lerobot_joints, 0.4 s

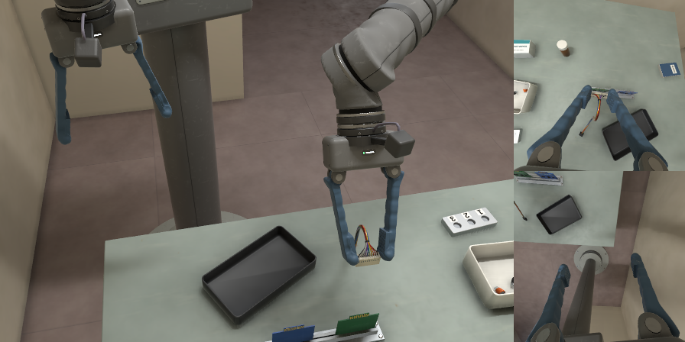R joints 112 49 -95 115 -111 117 -153, 447 -206 303, 0 0 -100, 0 -100 0, 124. L joints 89 26 -95 88 -139 72 -146, 705 61 173, 56 -16 -82, -27 -96 0, 32. Camera 1015 -245 722, -66 29 -70, 41 91 0
{"right_j1.pos": 112.2, "right_j2.pos": 48.9, "right_j3.pos": -94.5, "right_j4.pos": 114.8, "right_j5.pos": -110.5, "right_j6.pos": 116.6, "right_j7.pos": -152.7, "right_grip.pos": 100, "left_j1.pos": 89.2, "left_j2.pos": 26.4, "left_j3.pos": -95.1, "left_j4.pos": 88.0, "left_j5.pos": -138.8, "left_j6.pos": 72.4, "left_j7.pos": -146.0, "left_grip.pos": 26}

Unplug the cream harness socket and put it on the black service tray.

{"right_j1.pos": 112.2, "right_j2.pos": 48.8, "right_j3.pos": -94.6, "right_j4.pos": 114.8, "right_j5.pos": -110.5, "right_j6.pos": 116.6, "right_j7.pos": -152.7, "right_grip.pos": 100, "left_j1.pos": 93.8, "left_j2.pos": 29.6, "left_j3.pos": -90.9, "left_j4.pos": 96.3, "left_j5.pos": -127.0, "left_j6.pos": 72.6, "left_j7.pos": -162.7, "left_grip.pos": 15}
